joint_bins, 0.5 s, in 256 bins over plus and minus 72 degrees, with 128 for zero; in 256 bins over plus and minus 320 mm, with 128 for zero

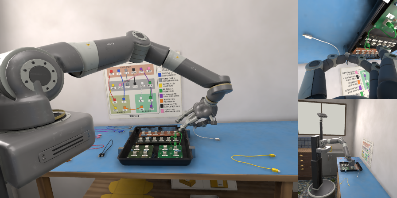R joints 3 74 -49 73 -62 -94 10, 722 -205 104, 32 48 -82, -62 76 20, 4, tips 0 -15 159, 30 94 177, 0 12 161, -30 94 177. Torso joints 891. Base. Camera -128 -424 437, 85 50 -19, 49 -87 -8

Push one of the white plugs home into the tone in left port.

106 118 127 156 131 136 118 0 128 128 128 128 128 128 128 128 128 128 128 128 128 128 128 128
